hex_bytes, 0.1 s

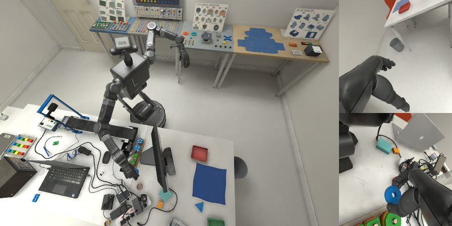R -300 1075 65, -1 100 -1, 53 0 -85, 45, tips 14 17 124, 24 76 125, 6 78 125, -10 42 56, -22 42 51. L 105 953 1090, 0 100 0, -46 0 89, 96, tips 15 12 123, 21 -106 124, 4 -106 125, -13 -107 122, -28 -104 102. Base. Camera 1163, -3 88 47, 100 3 0

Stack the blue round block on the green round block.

75C75A8197F77FF88EAF48008008008008008008008008008008008008008008008048037FE800800800000800800800800800800800800800800800800800800800800800800
